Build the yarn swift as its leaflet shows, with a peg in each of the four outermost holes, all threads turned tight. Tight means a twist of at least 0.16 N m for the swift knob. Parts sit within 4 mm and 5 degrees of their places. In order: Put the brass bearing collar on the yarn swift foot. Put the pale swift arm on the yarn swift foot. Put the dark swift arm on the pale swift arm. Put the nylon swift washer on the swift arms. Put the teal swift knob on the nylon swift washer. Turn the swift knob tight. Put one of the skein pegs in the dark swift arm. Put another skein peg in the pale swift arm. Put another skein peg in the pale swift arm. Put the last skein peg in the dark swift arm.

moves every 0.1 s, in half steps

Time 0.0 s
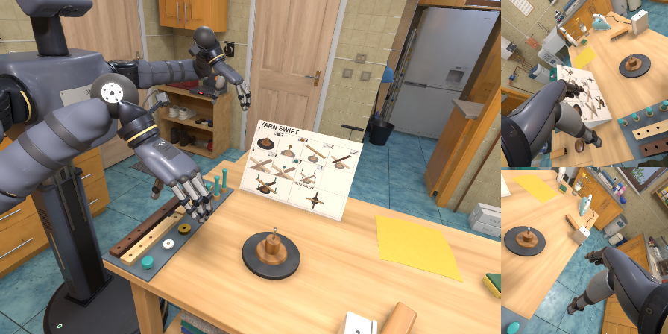C529 R472583356500600500595500468096t515488623i521606624m504606625r487607622l472604602e391576327 L486569480500600500405500532096t515512623i521394624m504394625r487393622l472396602e448557559

hold
R500496500 L500496500
R500484500e500484500 L500484500e500484500
R500468500e500468500 L500468500e500468500
R498456499e500458500 L498456499e500458500
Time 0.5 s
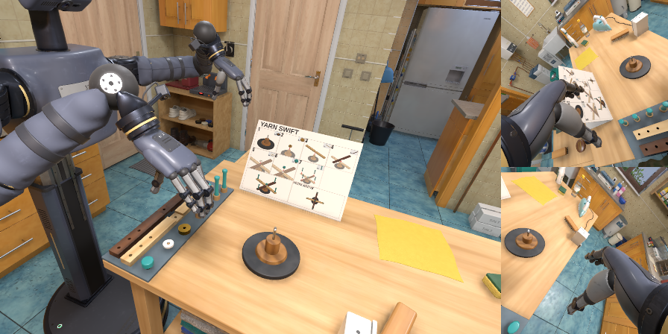C529 R473578356500600500595500468096t515488623i521606624m504606625r487607622l472604602e391572327 L486564480500600500405500532096t515512623i521394624m504394625r487393622l472396602e448553559

R497448501e502452501 L498446499e503454497
R500448500e502452501 L500448500e503454497
R500454500e502454501 L500454500e500456500
R500460500e500460500 L500460500e499458502
R500460500e500460500 L500460500e500460500
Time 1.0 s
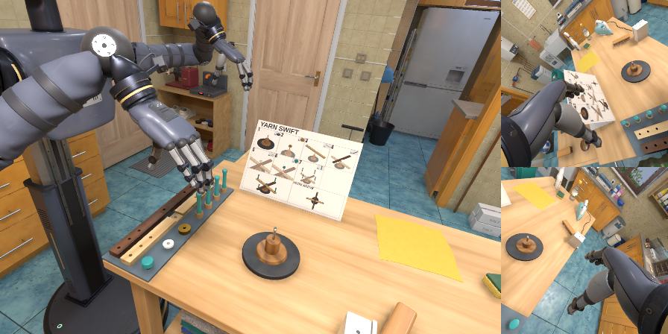C529 R472565356500600500595500468096t515488623i521606624m504606625r487607622l472604602e391560327 L486551480500600500405500532096t515512623i521394624m504394625r487393622l472396602e449541558

R500460500e500460500 L500460500e500460500
R500460500e500460500 L498460499e500460500
R500462500e498462499 L498462499e499462502
R500470500e496464499 L500470500e497464503
R498484499e494478498 L500484500e496474505
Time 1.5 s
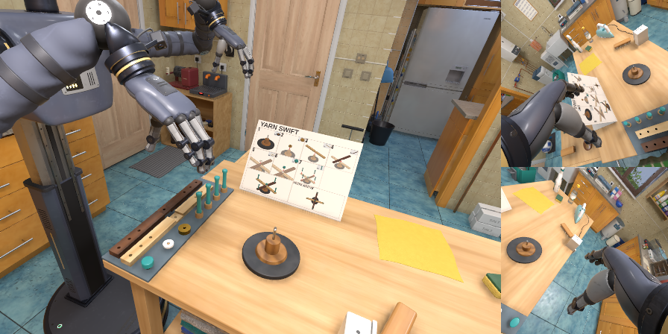C529 R472555356500600500595500468096t515488623i521606624m504606625r487607622l472604602e391549327 L486542480500600500405500532096t515512623i521394624m504394625r487393622l472396602e449530558

hold
R500498500
hold
L502498501
hold
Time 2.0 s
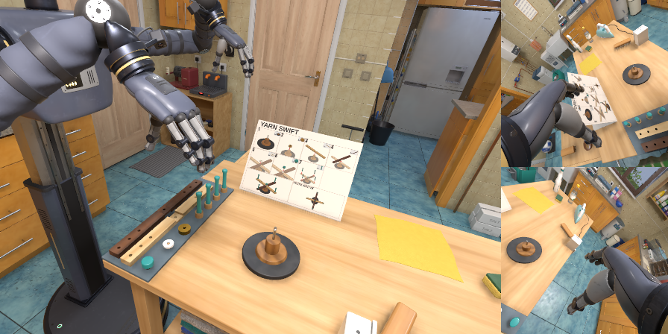C529 R472555356500600500595500468096t515488623i521606624m504606625r487607622l472604602e391548327 L486542480500600500405500532096t515512623i521394624m504394625r487393622l472396602e448529559

B500500504
B500500515
B500500529
R503500505 L500500506 B501500543
B501500555
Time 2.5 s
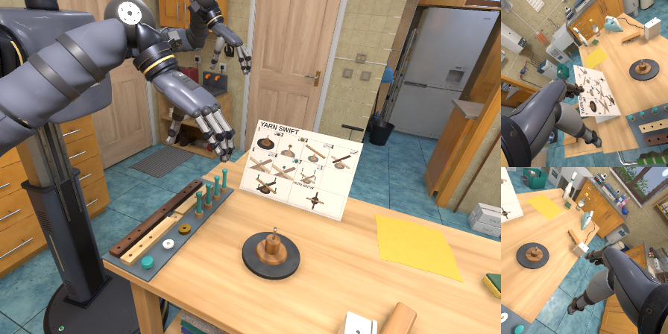C529 R482555369500600500597500477096t515488623i521606624m504606625r487607622l472604602e401548331 L483541493500600500403500523096t515512623i521394624m504394625r487393622l472396602e440529566

R502498507 L500500506 B501500564
R501498504 L499500504 B501500570
B501500572
B500500572
B500500569
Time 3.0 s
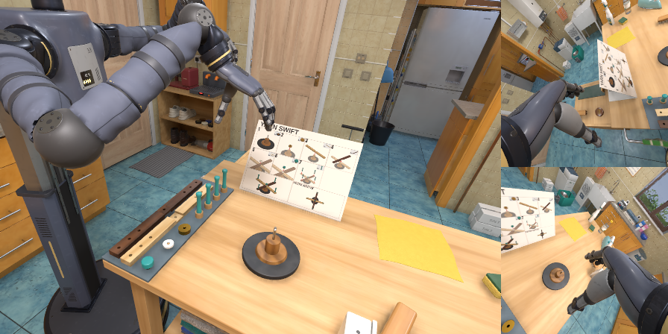C529 R501555407500600500600500504096t515488623i521606624m504606625r487607622l472604602e432548348 L469542526500600500400500496096t515512623i521394624m504394625r487393622l472396602e409529585

B501500563
B501500554
B501500543
R499500496 B500500530
B500500515
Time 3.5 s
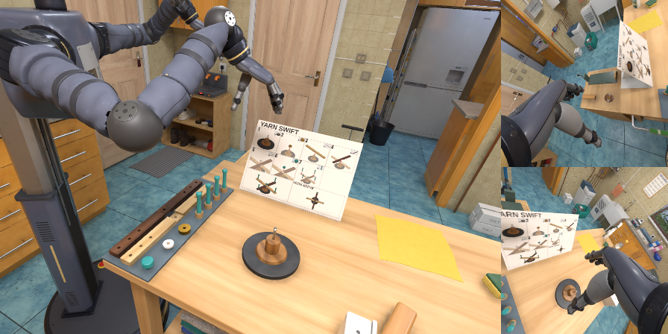C529 R507555432500600500598500520096t515488623i521606624m504606625r487607622l472604602e451548365 L456542545500600500402500480096t515512623i521394624m504394625r487393622l472396602e384529593

R498500493 L500498494 B505500504
L502498494 B517500499
B531500499
B543500499
R517508505 B550500500
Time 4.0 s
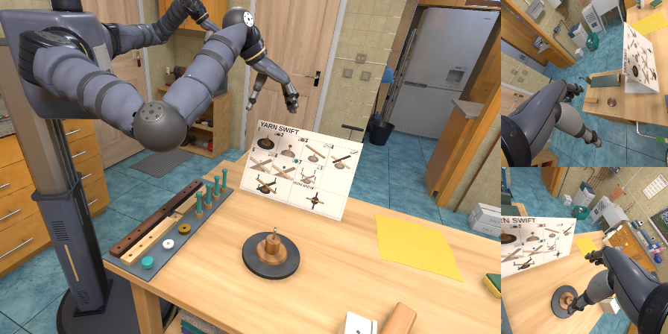C529 R521555434500600500598500520096t515488623i521606624m504606625r487607622l472604602e463548367 L470541547500600500402500480096t515512623i521394624m504394625r487393622l472396602e395529596

B550500500
B545500500
B535500500
B521500500
B507500497
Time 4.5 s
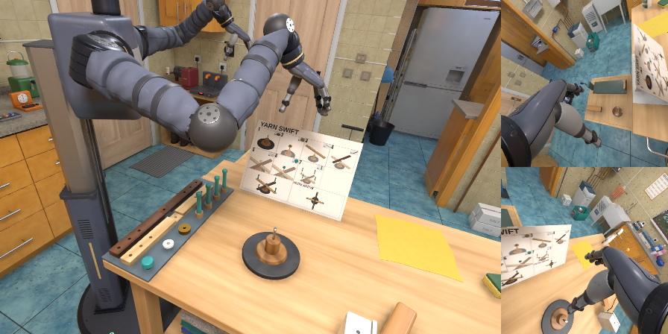C529 R541556438499600500598501520096t515488623i521606624m504606625r487607622l472604602e484548372 L490542552499600500402499480096t515512623i521394624m504394625r487393622l472396602e416529600

B500500489
B499500476
R497498495 L499498496 B500500461
B500500449
B501500440
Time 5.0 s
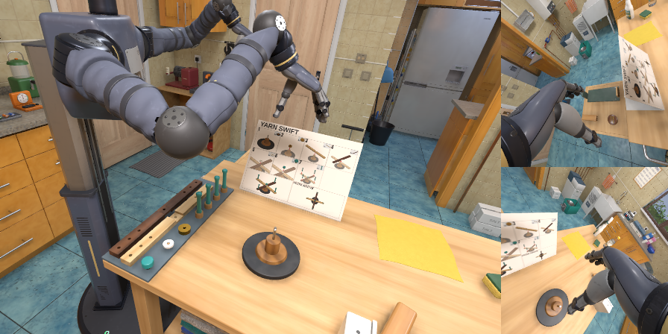C529 R535555418500600500600500507096t515488623i521606624m504606625r487607622l472604602e474548361 L500542537500600500400500493096t515512623i521394624m504394625r487393622l472396602e431529596

R502502494 L502500494 B501500433
L497498497 B501500428
B501500425
B501500426
B500500428
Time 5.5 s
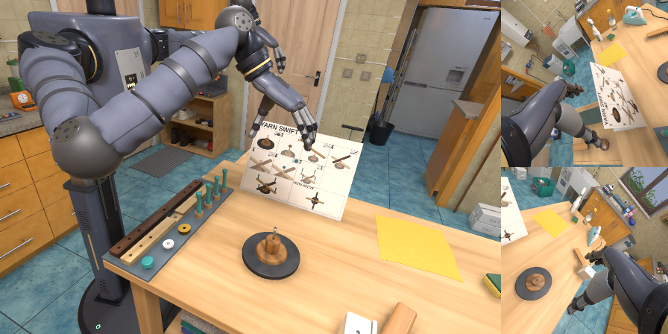C529 R518555379500600500598500480096t515488623i521606624m504606625r487607622l472604602e444548341 L516541503500600500402500520096t515512623i521394624m504394625r487393622l472396602e466529579

B500500434
R499500502 B501500442
B501500452
L499500504 B501500463
R501500504 B500500476
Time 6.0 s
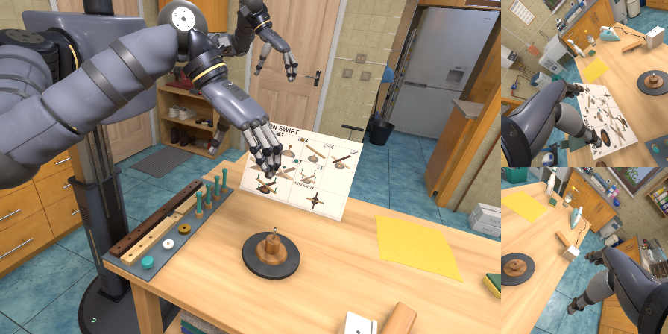C529 R500555355500600500593500462096t515488623i521606624m504606625r487607622l472604602e418548332 L521541478500600500407500538096t515512623i521394624m504394625r487393622l472396602e488529560

R503500505 L501500504 B500500490
L500500506
R503498505
R501498503
hold
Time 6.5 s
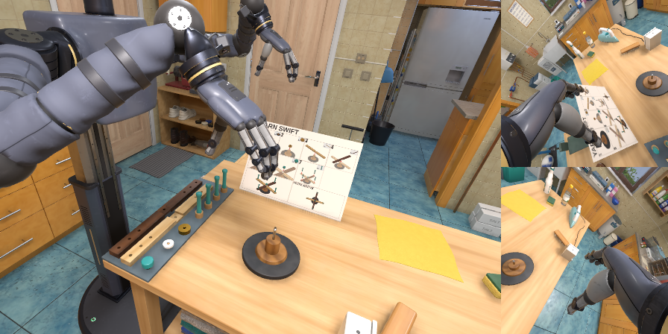C529 R500555355500600500592500461096t515488623i521606624m504606625r487607622l472604602e416548331 L522541477500600500408500539096t515512623i521394624m504394625r487393622l472396602e489529558

hold
hold
R501500503
R503502509505498497500
R507506517511498497500
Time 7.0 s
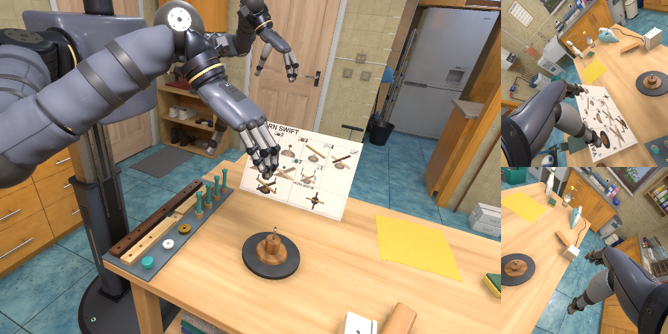C529 R500555356501600503593500462096t515488623i521606624m504606625r487607622l472604602e416549332 L521541477500600500408500539096t515512623i521394624m504394625r487393622l472396602e489529559

R509510524518496495500e494506498
R513512533525496493500e490506497
R514512542530496491500e492512500
R515512551538496491500e488516498
R515508559547496490500e488514498
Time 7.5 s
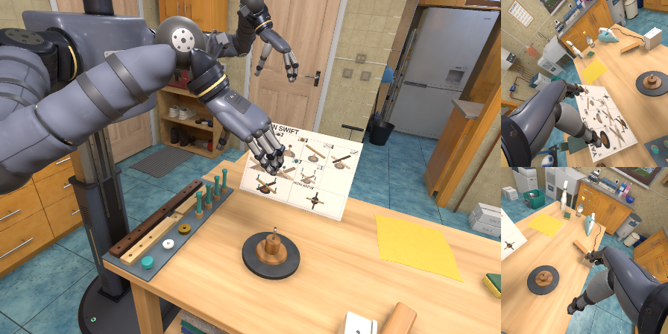C529 R504558369507595531594504466096t515488623i521606624m504606625r487607622l472604602e414551331 L521541477500600500408500539096t515512623i521394624m504394625r487393622l472396602e489529559

R515502566554498490500e487520500
R514492567560500489500e485520500
R513482567570502491500e483524501
R512472561578506493500e481524500
R513460552583510497500e479522500
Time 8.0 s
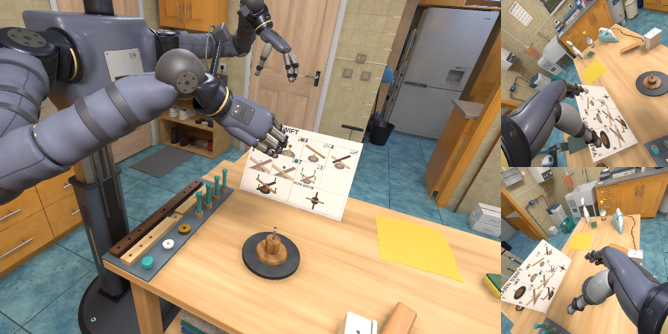C529 R508552389515557580594517471096t515488623i521606624m504606625r487607622l472604602e410557331 L521541477500600500408500539096t515512623i521394624m504394625r487393622l472396602e489529558

R513448538590512499500e477522499
R515438519596516501500e477526501
R514434502603520507500e476528503
R509436497610518516500e477530505
R503442505621510528500e481530507
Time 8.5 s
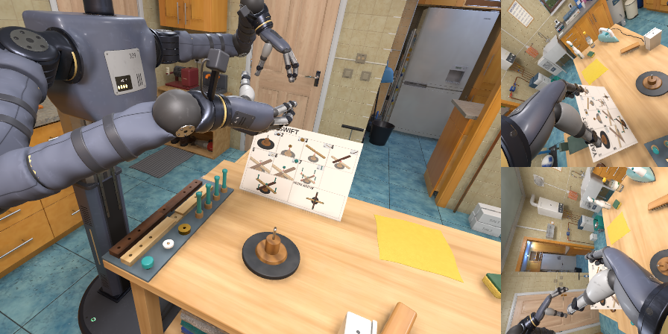C529 R512532393529470591587548488096t515488623i521606624m504606625r487607622l472604602e404564332 L521541477500600500408500539096t515512623i521394624m504394625r487393622l472396602e489529559

R497454510632504539500e484530510
R497474503639498550500e486532512
R500498492641496557500e485534514
R505530483639496565500
R507562479636496568500
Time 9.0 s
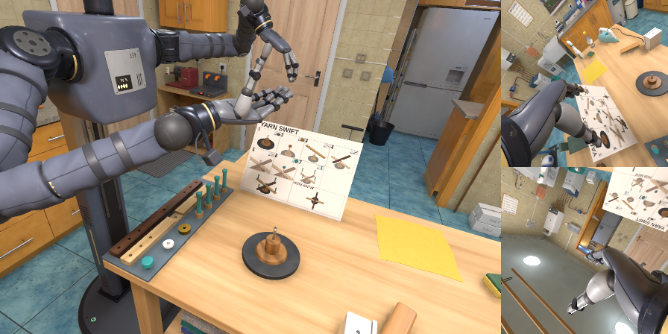C529 R514530387564424507555552565096t515488623i521606624m504606625r487607622l472604602e400571335 L521541477500600500408500539096t515512623i521394624m504394625r487393622l472396602e489529559

R503594484633498569500e484536516
R495616494628502572500
R482632509621506574500e483526514
R467644525613510575500e483524515
R451646537604512577500e483524514
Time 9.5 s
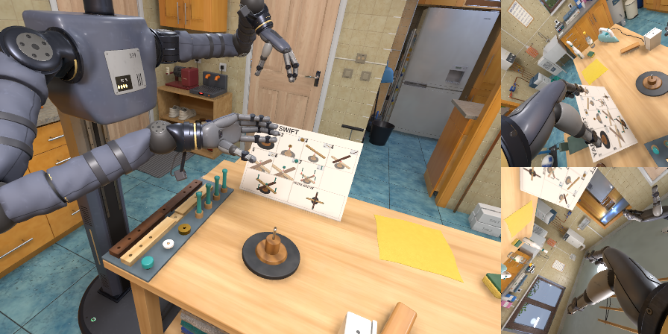C529 R510568387589510456545489588096t515488623i521606624m504606625r487607622l472604602e396580339 L521541477500600500408500539096t515512623i521394624m504394625r487393622l472396602e489529559

R433640548594516576500e484522512
R419630556582518574500e484518512
R410616560570520570500e486516512
R404598558561520567500e486516510
R402580557551520564500e489514509
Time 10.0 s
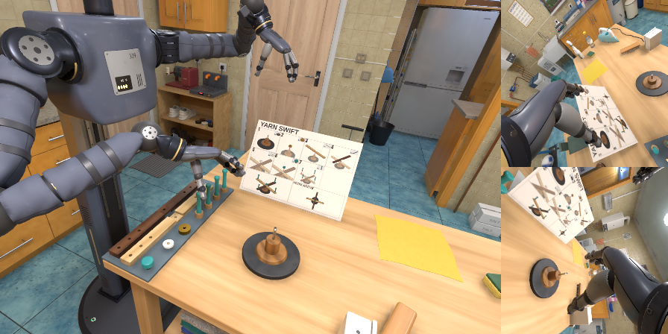C529 R485603403548585477574474562096t515488623i521606624m504606625r487607622l472604602e391585342 L521541477500600500408500539096t515512623i521394624m504394625r487393622l472396602e489529558

R406564552540518559500e491512510
R412550546532514552500e491510508
R423538537524512543500e492508506
R435526528518510537500e494506505
R449518522512508527500e496504505
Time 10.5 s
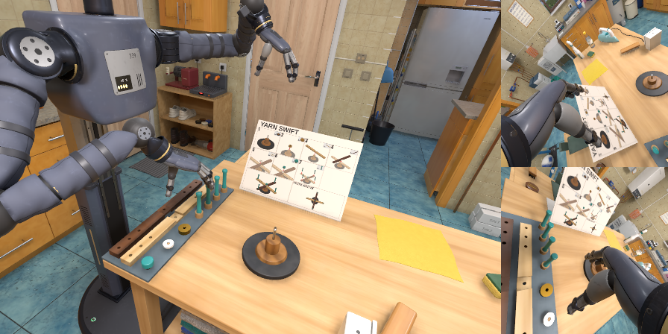C529 R462614415507600497588495548096t515488623i521606624m504606625r487607622l472604602e388588344 L521541477500600500408500539096t515512623i521394624m504394625r487393622l472396602e489529558

R466512515509506519500
R481506507505504512500
hold
hold
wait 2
R500504500t500505501i500496501m500495500r500495500l500497502
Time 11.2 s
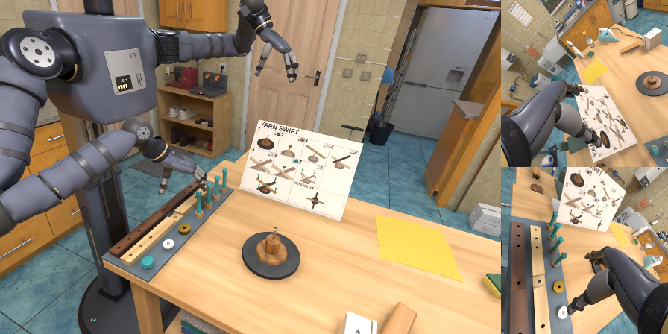C529 R458616416500600500589500545096t515488623i521606624m504606625r487607622l472604602e387588344 L521541477500600500408500539096t515512623i521394624m504394625r487393622l472396602e489529559

R499512502t500512501i500488501m500488500r500488500l500491505
R499524502i500488501m500488500r500488500
R500536500t500513500i500488500m500488500r500488500l501491504
R501550498t500512500i500489500m500488500r500488500l501490503
R500560500t500512500i500489500m500488500r500488500l501490502
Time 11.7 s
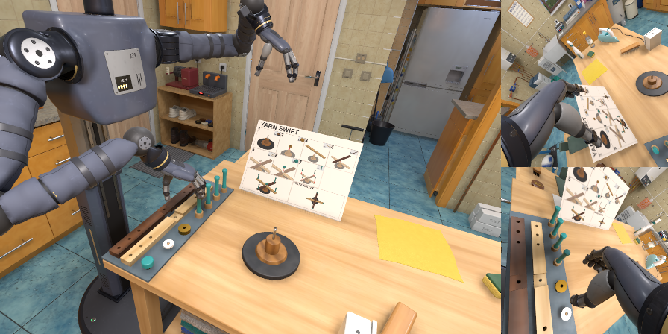C529 R458624416500600500589500546069t515505624i521589626m504590625r488590622l473592608e384590346 L521541477500600500408500539096t515512623i521394624m504394625r487393622l472396602e489529559

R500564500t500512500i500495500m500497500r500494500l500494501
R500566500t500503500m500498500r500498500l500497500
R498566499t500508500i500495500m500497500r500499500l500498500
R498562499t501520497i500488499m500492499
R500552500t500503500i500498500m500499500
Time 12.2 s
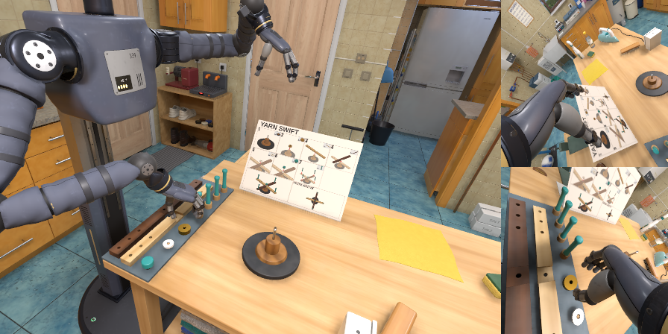C529 R458641416500600500589500546045t515520624i521578625m504581625r488583622l473584609e379593349 L521541477500600500408500539096t515512623i521394624m504394625r487393622l472396602e489529559

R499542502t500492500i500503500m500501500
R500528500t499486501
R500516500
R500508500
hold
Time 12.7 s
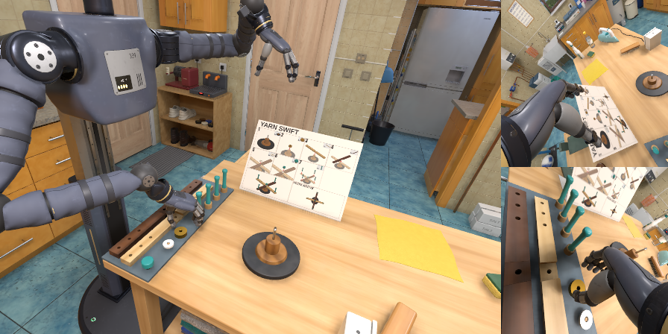C529 R458648416500600500589500546054t515513624i521581625m504582625r488582622l473584609e378594351 L521541477500600500408500539096t515512623i521394624m504394625r487393622l472396602e489529559

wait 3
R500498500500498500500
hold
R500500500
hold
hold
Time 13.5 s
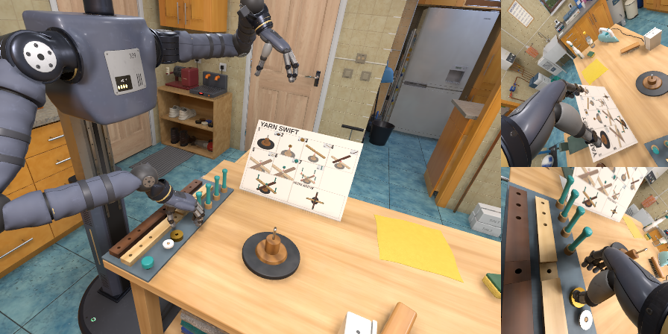C529 R458648416500600500589500546054t515512624i521581625m504582625r488582622l473584609e378594350 L521541477500600500408500539096t515512623i521394624m504394625r487393622l472396602e489529559

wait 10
R496500492
R492500485
R486500472
R482500465
R484500470
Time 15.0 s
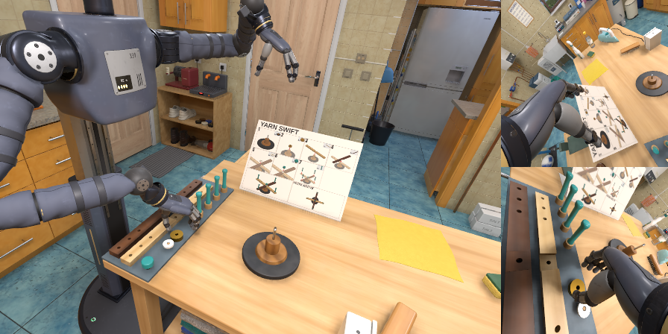C529 R455649411500600500589500546054t515512624i521581625m504582625r488582622l473584609e374590346 L521541477500600500408500539096t515512623i521394624m504394625r487393622l472396602e489529559

R490500480
R495500490
R499500497
hold
hold
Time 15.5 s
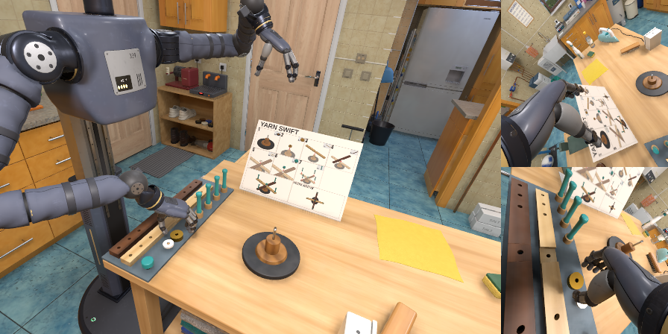C529 R454649408500600500589500546054t515512624i521581625m504582625r488582622l473584609e373588345 L521541477500600500408500539096t515512623i521394624m504394625r487393622l472396602e489529559

hold
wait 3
R500506500
R498514499
R498520499
R498524499
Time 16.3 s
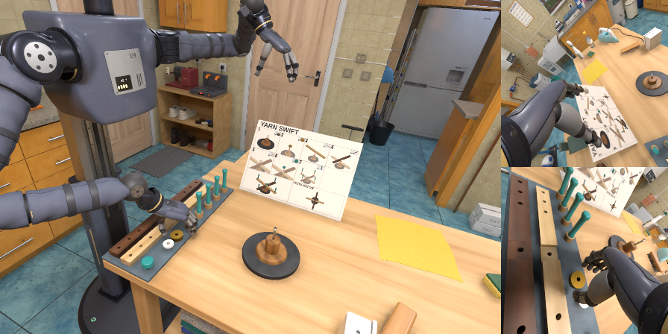C529 R454651408500600500589500546054t515512624i521581625m504582625r488582622l473584609e372589345 L521541477500600500408500539096t515512623i521394624m504394625r487393622l472396602e489529559

R500522500
R500516500t500505500i500496500m500496500r500496500l500496500
R500508500t500506500i500495500m500495500r500495500l500495500
R500504500t500506500i500495500m500495500r500495500l500495500
Rt500504500i500495500m500495500r500495500l500495500
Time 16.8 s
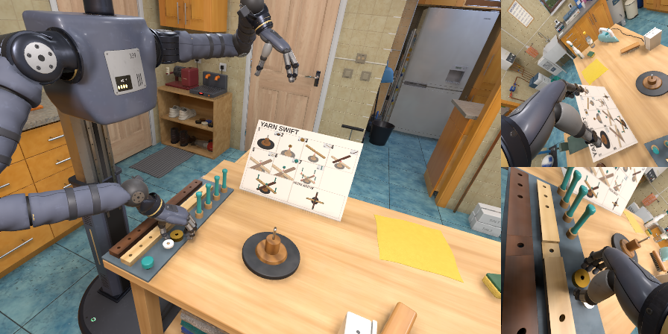C529 R454655408500600500589500546045t515517624i521577625m504577625r488578622l473579609e372590346 L521541477500600500408500539096t515512623i521394624m504394625r487393622l472396602e489529559

Rt500504500i500495500m500495500r500495500l500495500
Ri500495500m500495500r500495500l500495500
Rt500503500i500495500m500495500r500495500l500495500
Rt500504500i500499500m500495500r500495500l500495500
Rt500499500m500495500r500495500l500495500
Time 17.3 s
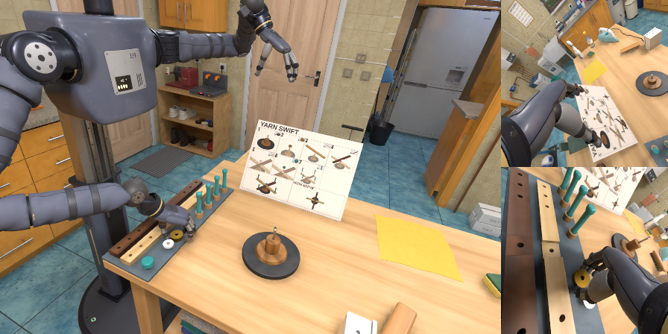C529 R454655408500600500589500546036t515520624i521572626m504570625r488570622l473571609e372590346 L521541477500600500408500539096t515512623i521394624m504394625r487393622l472396602e489529559

Rt500501500i500497500m500500499r500494500l500495500
Rt501508499i500493499m500499499r500496500l500497500
Rt501514497i500492498m500498499
Rt501511498i500495499m500498500
R500498500i500494499m500497500r500499500l500499500
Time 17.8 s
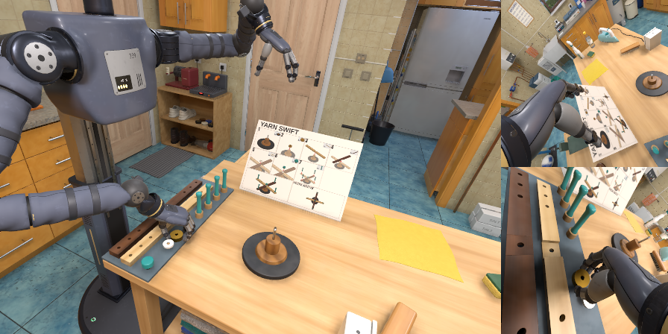C529 R454655408500600500589500546033t515522624i521571626m504570625r488565622l473567609e372590346 L521541477500600500408500539096t515512623i521394624m504394625r487393622l472396602e489529559

R500488500t501511498i499492498m500496499
R502478501t501512498i499491498
R515470498i499490498r500499500l500499500
R532464493i500491498
R558460489t501515497i500490498m500496499
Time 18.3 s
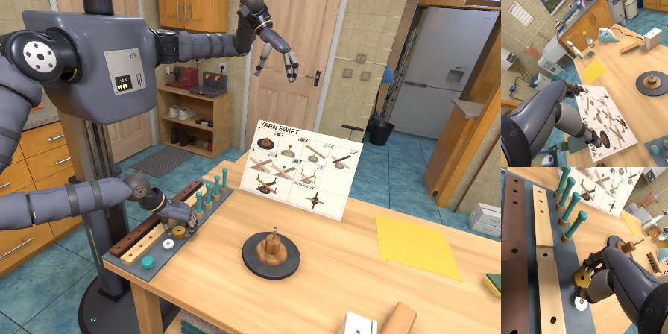C529 R457649407500600500589500546033t515522624i521571626m504569625r488564622l472566609e375589345 L521541477500600500408500539096t515512623i521394624m504394625r487393622l472396602e489529559

R580462485t501516496i499489498
R591462483t501518496m501495499e574496498
R594464481e578492499
R593464483i499488497e576492505
R593464483m500494498e575490509
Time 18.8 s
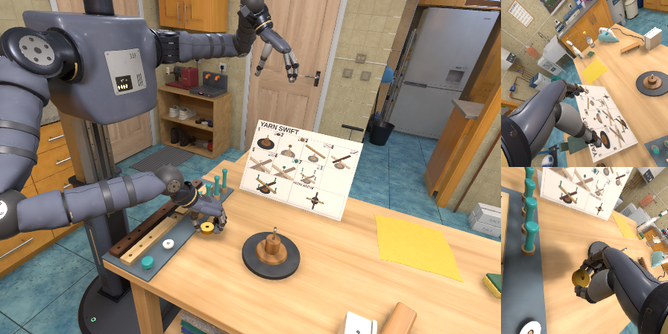C529 R481639403499600500589500547033t515523624i521571626m504570626r488563622l472565609e395588345 L522541477500600500408500539096t515512623i521394624m504394625r487393622l472396602e489529558

R594464481
R594466481
R594466481
R593466483
R595468484
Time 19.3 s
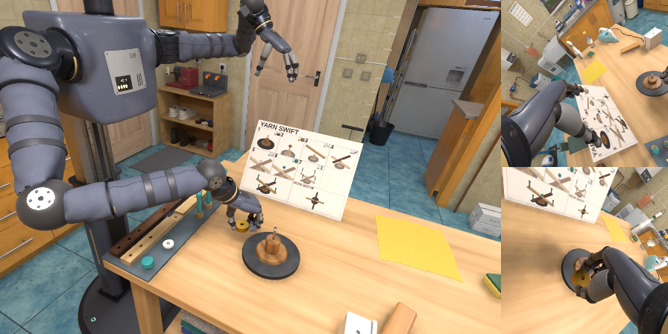C529 R504631398499600500589500547032t515523624i521571626m504569625r488563622l472565609e415583350 L521541477500600500408500539096t515512623i521394624m504394625r487393622l472396602e489529558

R593470483
R586472485
R575474488
R555482490
R533488494
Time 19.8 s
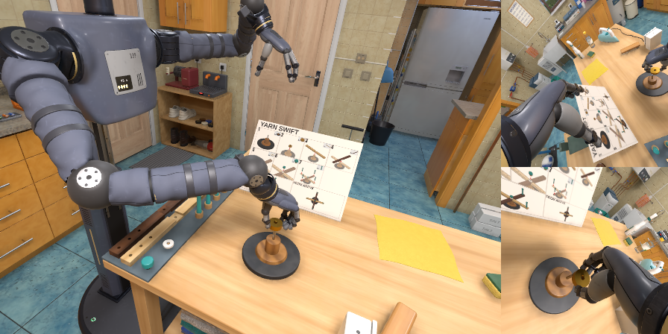C529 R529624395499600500588501547032t515523624i521571626m504569625r488563622l472565609e432577358 L522541477500600500408500539096t515512623i521394624m504394625r487393622l472396602e489529559

R513494498
hold
R498500499
hold
hold
hold
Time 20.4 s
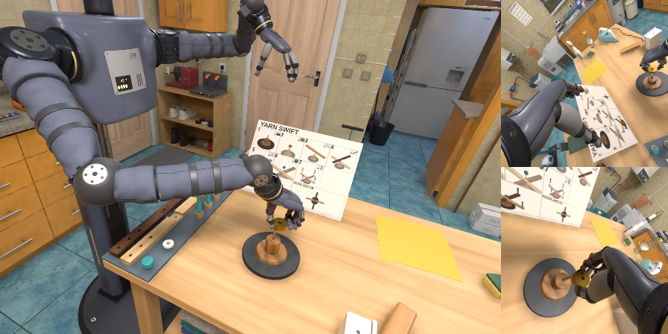C529 R530623394500600500589500546032t515523624i521571626m504569625r488563622l472565609e434576359 L522541477500600500408500539096t515512623i521394624m504394625r487393622l472396602e489529559

hold
R495502509501500498500
R490506518
R490510518
R492512512501500498500
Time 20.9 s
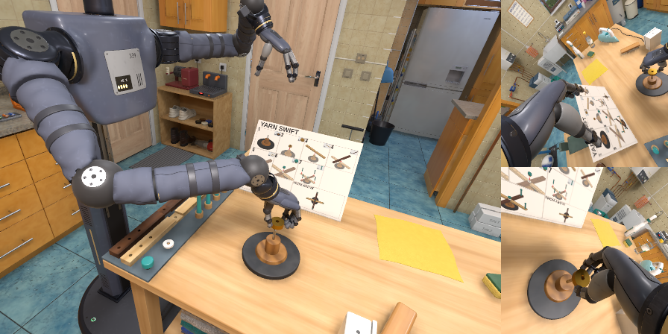C529 R529625397501600500589499546032t515523624i521571626m504569625r488563622l472565609e433577360 L521541477500600500408500539096t515512623i521394624m504394625r487393622l472396602e489529559

R496512507
R497512501
R500514500
R500516500
R499518502
